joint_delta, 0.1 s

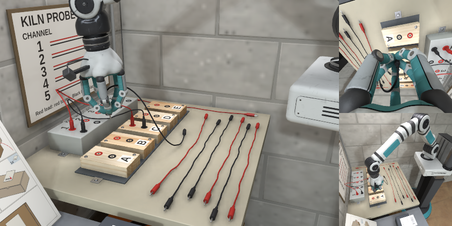R joints -31 41 84 -3 61 86, 569 301 176, -7 -9 -99, 60 -80 3, 5, tips 0 -11 145, 13 -7 144, 5 11 145, -5 7 143, -8 -3 143. Torso joints 767. Base. Camera 34 858 468, 50 -78 -38, -84 -54 0

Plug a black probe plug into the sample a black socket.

R500545488488471469495t500509494i487507491m493485490r508489491l512505491 B500500500
